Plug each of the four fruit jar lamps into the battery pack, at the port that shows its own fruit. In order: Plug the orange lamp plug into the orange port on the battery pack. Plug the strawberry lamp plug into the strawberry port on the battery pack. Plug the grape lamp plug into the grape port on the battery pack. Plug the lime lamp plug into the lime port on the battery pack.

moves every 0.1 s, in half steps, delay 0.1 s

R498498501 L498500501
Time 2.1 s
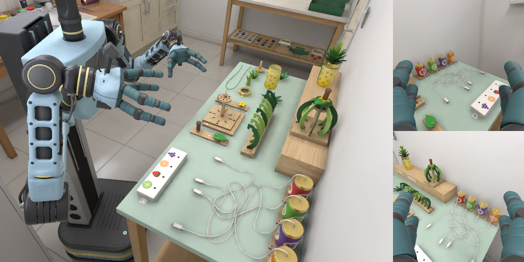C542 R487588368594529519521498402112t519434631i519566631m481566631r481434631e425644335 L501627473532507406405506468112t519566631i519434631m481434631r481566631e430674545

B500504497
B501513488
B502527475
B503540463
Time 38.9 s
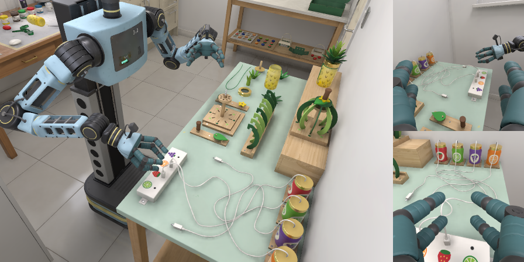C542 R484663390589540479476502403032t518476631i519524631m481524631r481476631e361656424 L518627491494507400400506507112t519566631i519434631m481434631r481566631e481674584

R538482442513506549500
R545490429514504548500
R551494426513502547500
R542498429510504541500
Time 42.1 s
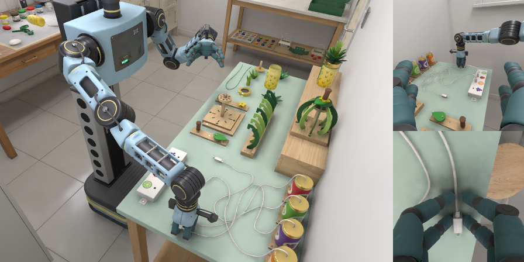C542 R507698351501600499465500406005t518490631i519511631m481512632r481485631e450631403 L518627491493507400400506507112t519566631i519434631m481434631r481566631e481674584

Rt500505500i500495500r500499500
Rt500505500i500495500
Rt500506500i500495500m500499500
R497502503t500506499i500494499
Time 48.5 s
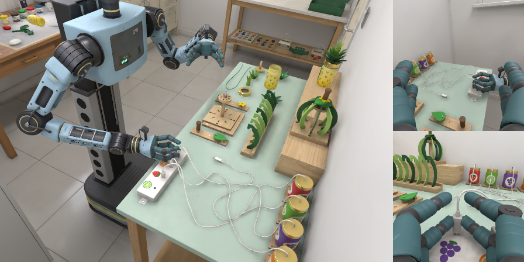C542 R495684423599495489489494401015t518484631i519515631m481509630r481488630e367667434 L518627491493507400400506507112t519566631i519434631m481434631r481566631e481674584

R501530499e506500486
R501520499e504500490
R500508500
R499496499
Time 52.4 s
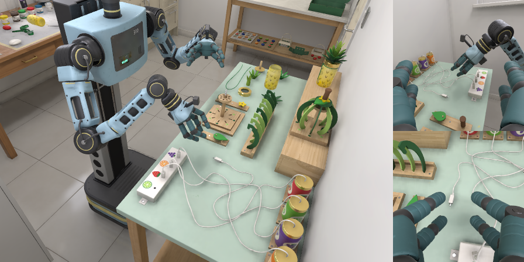C542 R518662424567572484470507405032t518476631i519524631m481524631r481476631e421671418 L519627491494507400400506507112t519566631i519434631m481434631r481566631e481674584

R583516504514510545500e620412475
R582524502514510545500e610410488
R576538503513510544500e598412498
R568550503514510542500e586416507
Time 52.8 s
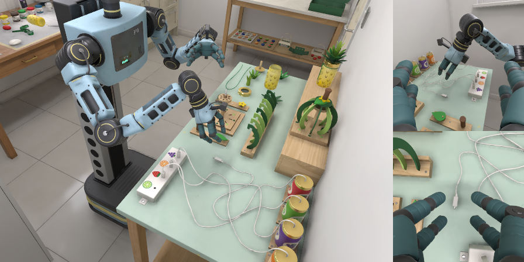C542 R532665424545588487463506407032t518476631i519524631m481524631r481476631e442658413 L518627491494507400400506507112t519566631i519434631m481434631r481566631e481674584

R552564501514510542500e575424515
R538574498514510542500e567432524
R525580497516510541500
R517584497516510541500
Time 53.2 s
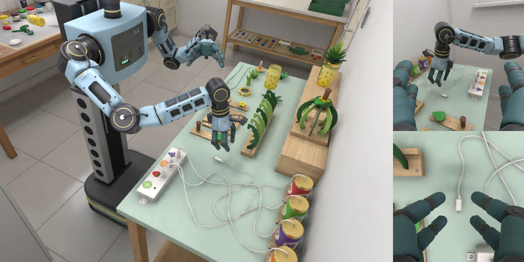C542 R541678424518598493455502411032t518476631i519524631m481524631r481476631e457642417 L518627491494507400400506507112t519566631i519434631m481434631r481566631e481674584

R508582500513508532500
R501576501509506523500
R497554503
hold
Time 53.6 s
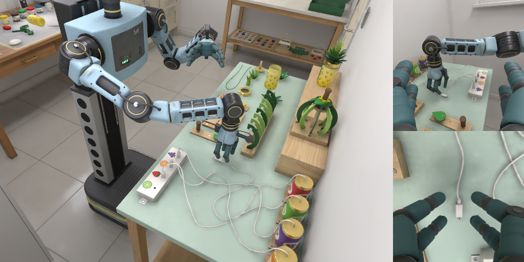C542 R542689424502600498452499412032t518476631i519524631m481524631r481476631e463638423 L519627491494507400400506507112t519566631i519434631m481434631r481566631e481674584

R499510501
hold
hold
hold
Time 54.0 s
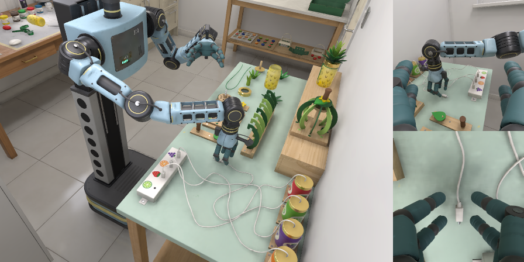C542 R542692424501600499452500413032t518476631i519524631m481524631r481476631e464638425 L518627491493507400400506507112t519566631i519434631m481434631r481566631e481674584

R497512497500502500500t500505500i500495500m500495500r500505500
R499524496500506500500
R499532496t500505500i500495500m500495500r500505500
R497530497t500505500i500495500m500495500r500505500
R496522499t500505500i500495500m500495500r500505500
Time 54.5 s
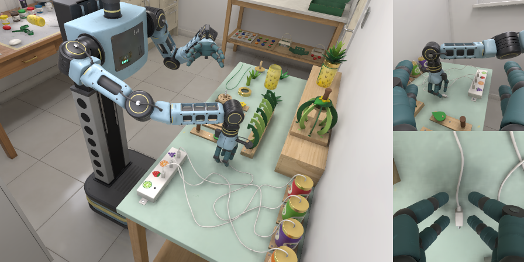C542 R542695424501600499450500414023t518481631i519519631m481520631r481480631e465639426 L518627491493507400400506507112t519566631i519434631m481434631r481566631e481674584

R497514500t500505500i500495500m500495500r500505500
Rt500505500i500495500m500495500r500505500
Rt500505500i500495500m500495500r500505500
R497500500t500505500i500495500m500495500r500505500
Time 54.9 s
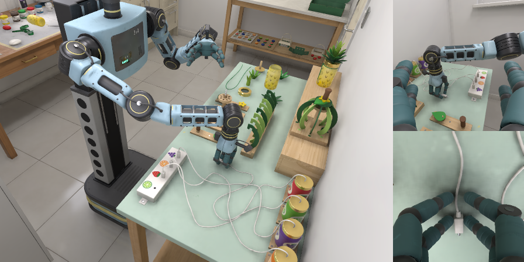C542 R542698423501600499449499414011t518487631i519514631m481514631r481486631e465639427 L518627491493507400400506507112t519566631i519434631m481434631r481566631e481674584

Rt500505500i500495500m500501500r500500499
Rt500506500i500495500r500500499
R497502500t500506499i500495500m500501499
R497502500t500506500i500495500
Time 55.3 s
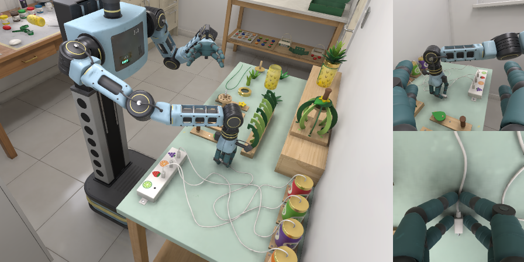C542 R542698423501600499449500414000t518493632i519509631m481514631r481486631e465639427 L518627491493507400400506507112t519566631i519434631m481434631r481566631e481674584

Rt500506499i500493499
Ri500492499
R496504499t500504498i500495498m500499500
Rt500520489i500473483m500476488r500524488
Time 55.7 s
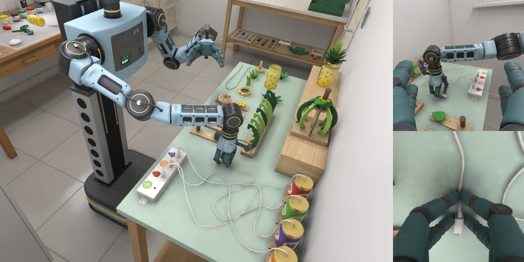C542 R542697424502600499449500414000t518494633i519508633m481515631r481486631e465639427 L518627491493507400400506507112t519566631i519434631m481434631r481566631e481674584

Rt500533476i500456461m500457469r500542469
Rt500540464i500450441m500451450r500548451
hold
Rt500523483i500463469
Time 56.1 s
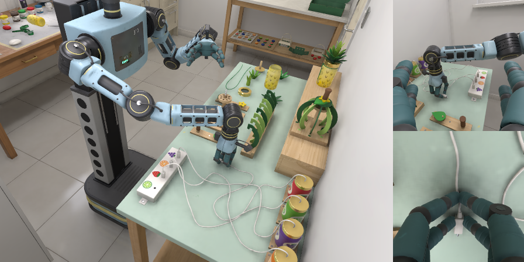C542 R542698423501600499449499414000t518497631i519506631m481512630r481490630e465639427 L518627491493507400400506507112t519566631i519434631m481434631r481566631e481674584

Rt500492500i500497496
Rt500488500i500510500
hold
Rt501493501
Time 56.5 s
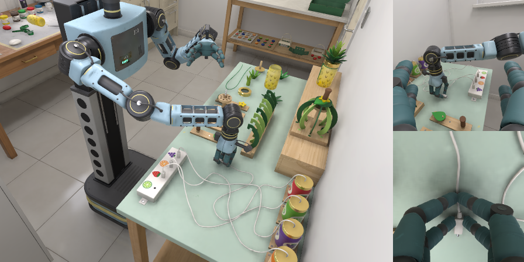C542 R542698423501600499449499414000t518491631i519506630m481512630r481490630e465639427 L518627491493507400400506507112t519566631i519434631m481434631r481566631e481674584

Rt501493501
hold
hold
hold
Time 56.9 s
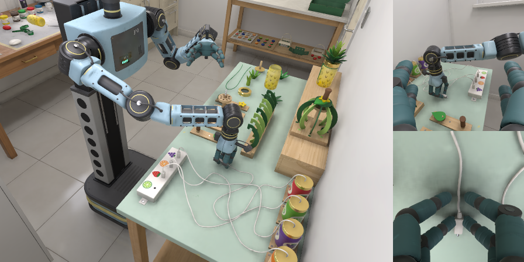C542 R542698423501600499449500414017t519483631i519515631m481512630r481490630e465639427 L518627491493507400400506507112t519566631i519434631m481434631r481566631e481674584

hold
R496470501496498490500
R494438503491496477500
R490406501486494466500t500503500
R483392500483494460500e442524434
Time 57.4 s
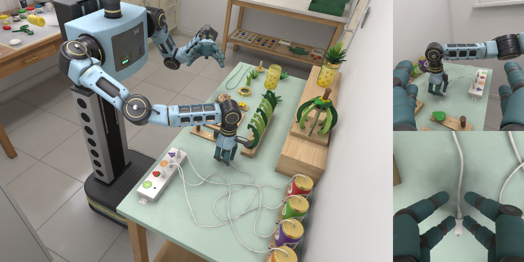C542 R542693424508600496450501413019t519481631i519515631m481512630r481490630e462641423 L519627491493507400400506507112t519566631i519434631m481434631r481566631e481674584

R476386496481492456500e442518437
R469388492481492456500e439514439
R456394482481492456500e429512435
R442406471480494458500
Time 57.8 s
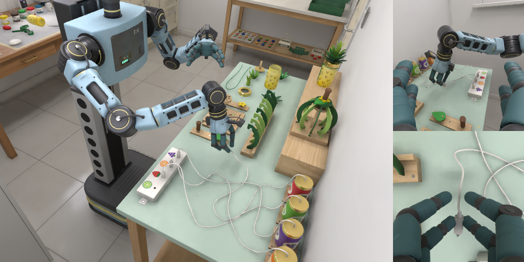C542 R539675423532594486455503411015t519484631i519515631m481512630r481490630e452645412 L518627491493507400400506507112t519566631i519434631m481434631r481566631e480674584

R426422461480494458500
R414438454481494456500
R405452448481492456500
R402466445481492456500
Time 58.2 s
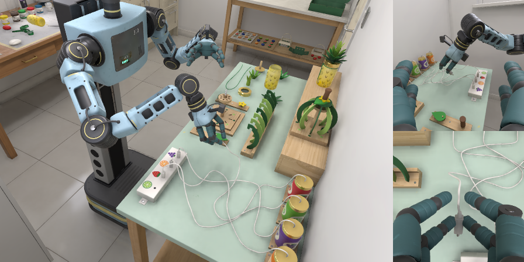C542 R528662416555581478458504409015t519484631i519515631m481512630r481490630e437647401 L518627491493507400400506507112t519566631i519434631m481434631r481566631e481674584

R398476444480492458500
R399482442480494458500
R401488441479494456500
R408494442480494458500e325380481
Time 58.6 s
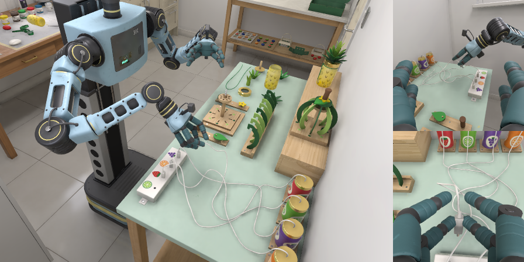C542 R511658405575559472463504407015t519484631i519515631m481512630r481490630e401641390 L518627491493507400400506507112t519566631i519434631m481434631r481566631e481674584

R429498458483492466500e364402498
R450500476487490476500e407452515
R470502487491490483500e429532534
R469506478491494486500e432580557
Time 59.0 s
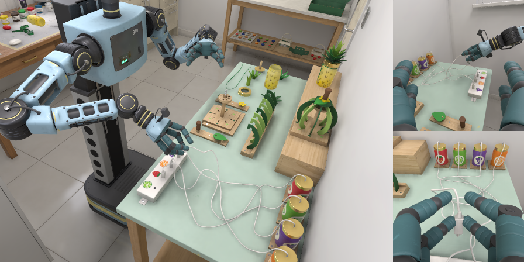C542 R502657399585544471467502406015t519484631i519515631m481512630r481490630e384629390 L518627491493507400400506507112t519566631i519434631m481434631r481566631e481674584

R465506468493498484500e431600572
R452508461490500482500e423602595
R428514459487500473500e404594628
R406524458484498465500e390574653
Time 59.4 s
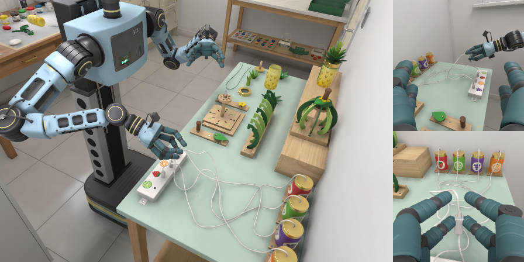C542 R496658394590533473471501404015t519484631i519515631m481512630r481490630e370646405 L518627490493507400400506507112t519566631i519434631m481434631r481566631e481674584

R397540459481496459500e396546656
R401558464479496456500
R424576472479496456500
R450588482481498462500e490526555
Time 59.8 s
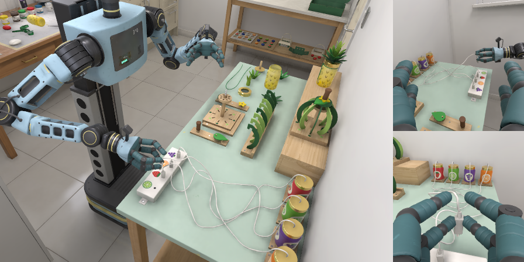C542 R482664388596512473473498404015t519484631i519515631m481512630r481490630e357651423 L518627491493507400400506507112t519566631i519434631m481434631r481566631e481674584

R473586493489498475500
R489568497
R494542500
hold
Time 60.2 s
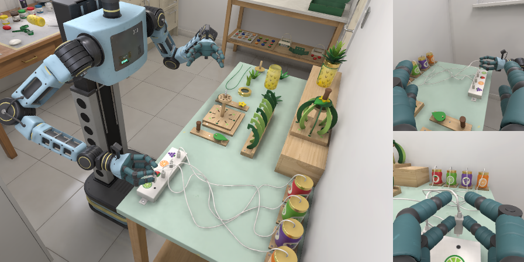C542 R477677387596497474473495404015t519484631i519515631m481512630r481490630e356655430 L518627490493507400400506507112t519566631i519434631m481434631r481566631e481674584

hold
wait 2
R499500501
R499508501
R500514500497500500500e503500489
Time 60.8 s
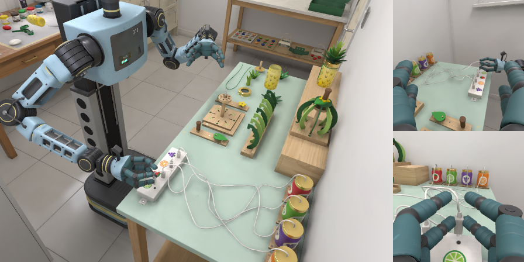C542 R477678387596497474474496404015t519484631i519515631m481512630r481490630e357656430 L518627491493507400400506507112t519566631i519434631m481434631r481566631e481674584

R500518500e504500487
R499518499e504498487
R499520501e504498490
R499520501e504500490
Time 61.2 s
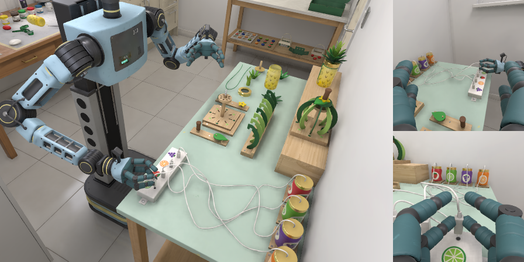C542 R477681386596497474473495404015t519484631i519515631m481512630r481490630e358656428 L518627491493507400400506507112t519566631i519434631m481434631r481566631e481674584

R499520501e506500489
R500522500e507502490
R500526500e508502489
R501530501e508502489
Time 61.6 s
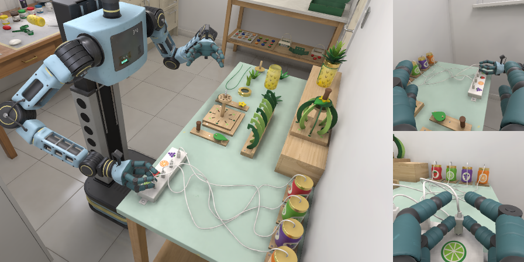C542 R477683386596496474473494404015t519484631i519515631m481512630r481490630e359656426 L518627491493507400400506507112t519566631i519434631m481434631r481566631e481674584

Re506500489
hold
R497506500e497488489
R497496500e493482487
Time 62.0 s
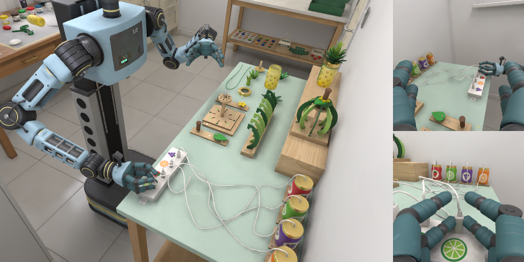C542 R477685387596495474473494404015t519484631i519515631m481512630r481490630e359655424 L518627491493507400400506507112t519566631i519434631m481434631r481566631e481674584

R497494500
hold
hold
hold
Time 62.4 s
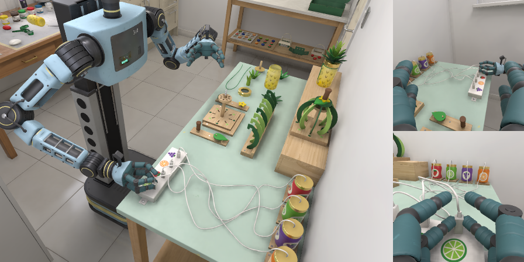C542 R477685386596497474474494404015t519484631i519515631m481512630r481490630e359653423 L519627491493507400400506507112t519566631i519434631m481434631r481566631e481674584

Rm500459466r500540467
Rm500483492r500516492
Rt500499500i500501500m500501500r500499500
R494498503t500496500i500504500m500503500r500497500
R480494506t500494500i500506500m500505500r500496500
R463488511501500501500t500494500i500506500m500509500r500490500
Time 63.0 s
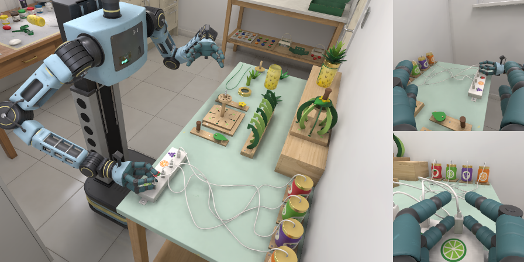C542 R477684386596497474474495404018t519483631i519517631m481514631r481487630e358653423 L518627490493507400400506507112t519566631i519434631m481434631r481566631e481674584

R445472516504500501500
R438454517507500501500
R444438517508500503500r500497501
R455432514508500503500i500501500e455452545
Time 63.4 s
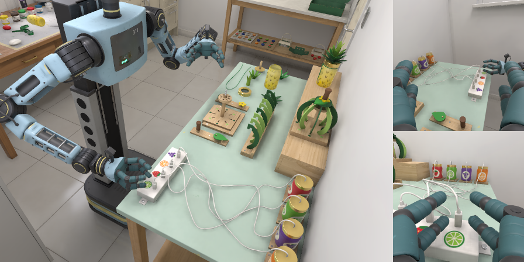C542 R468680388596499474474497404029t519477631i519522631m481522631r481478630e350643426 L518627490493507400400506507112t519566631i519434631m481434631r481566631e481674584

R472448509e469476545
R484470504e485496533
R493488501501500499500e496502516
Re499502504
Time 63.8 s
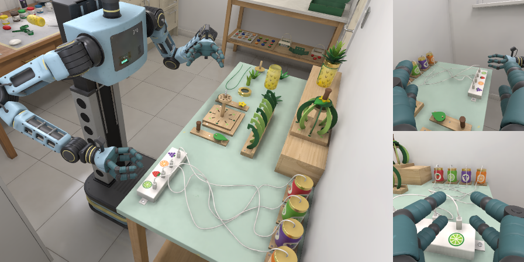C542 R464672390596501474474499404030t519477631i519523631m481523631r481477631e347640431 L518627491493507400400506507112t519566631i519434631m481434631r481566631e481674584

hold
R500500500
hold
hold
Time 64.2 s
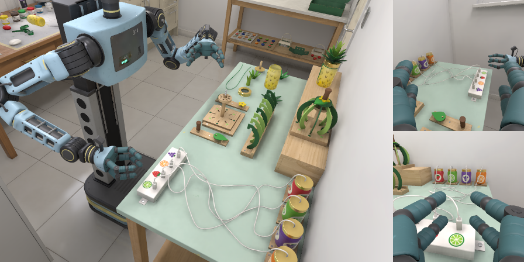C542 R464672390597500474474500403030t519477631i519523631m481523631r481477631e346640432 L518627491493507400400506507112t519566631i519434631m481434631r481566631e481674584

hold
hold
hold
hold
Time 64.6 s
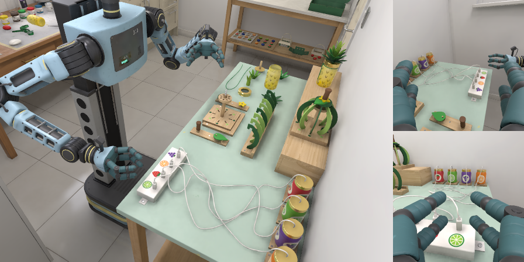C542 R464672390597500474474500403030t519477631i519523631m481523631r481477631e347640431 L518627491493507400400506507112t519566631i519434631m481434631r481566631e481674584

hold
hold
hold
hold
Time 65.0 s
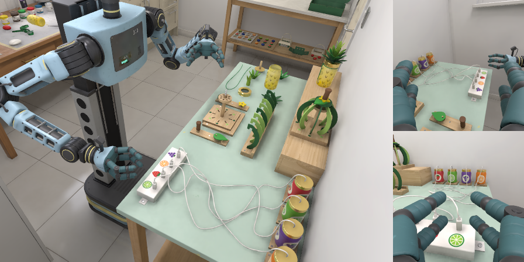C542 R464672390597500474474500403030t519477631i519523631m481523631r481477631e347640431 L518627491493507400400506507112t519566631i519434631m481434631r481566631e481674584

done
